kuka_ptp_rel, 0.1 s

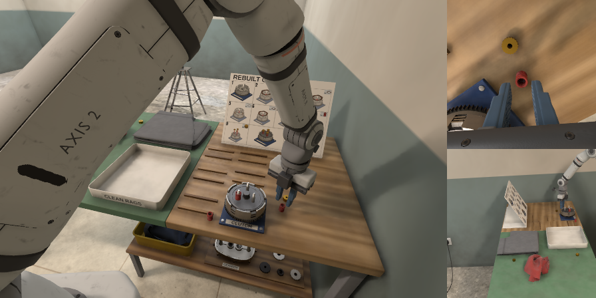R joints 55 44 99 0 36 -8, 381 -457 874, 0 0 -100, -73 -68 0, 23. Torso joints 535. Base. Camera -28 -242 1333, 82 -7 -57, -7 -100 3

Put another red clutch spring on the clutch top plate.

PTP_REL {A1 0.00, A2 0.56, A3 -0.27, A4 -0.02, A5 -0.25, A6 0.00}
